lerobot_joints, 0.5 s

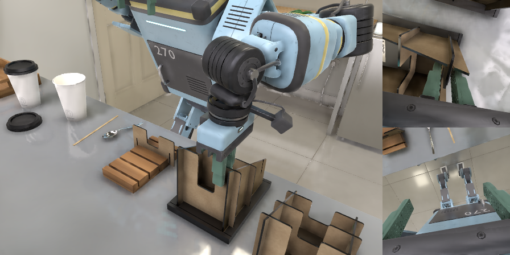R joints 146 7 -69 99 -54 106 -77, 298 24 331, 0 0 -100, 0 -100 0, 110. L joints -28 117 52 87 106 -88 -68, 507 473 131, 0 0 -100, 100 8 0, 16. Torso joints 422. Base. Camera 879 696 497, -66 -53 -53, -64 77 3
{"right_j1.pos": 146.0, "right_j2.pos": 7.0, "right_j3.pos": -69.2, "right_j4.pos": 98.9, "right_j5.pos": -54.2, "right_j6.pos": 106.1, "right_j7.pos": -77.0, "right_grip.pos": 100, "left_j1.pos": -27.6, "left_j2.pos": 116.8, "left_j3.pos": 52.0, "left_j4.pos": 86.8, "left_j5.pos": 105.8, "left_j6.pos": -87.5, "left_j7.pos": -67.6, "left_grip.pos": 15, "t1.pos": 422.3, "forward.pos": 0.0, "left.pos": 0.0, "turn_left.pos": 0.0}

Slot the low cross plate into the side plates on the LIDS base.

{"right_j1.pos": 146.0, "right_j2.pos": 7.0, "right_j3.pos": -69.2, "right_j4.pos": 99.0, "right_j5.pos": -54.2, "right_j6.pos": 106.1, "right_j7.pos": -77.0, "right_grip.pos": 100, "left_j1.pos": -25.5, "left_j2.pos": 117.6, "left_j3.pos": 52.5, "left_j4.pos": 85.7, "left_j5.pos": 106.9, "left_j6.pos": -90.1, "left_j7.pos": -67.9, "left_grip.pos": 15, "t1.pos": 422.3, "forward.pos": -0.1, "left.pos": 0.1, "turn_left.pos": 0.0}
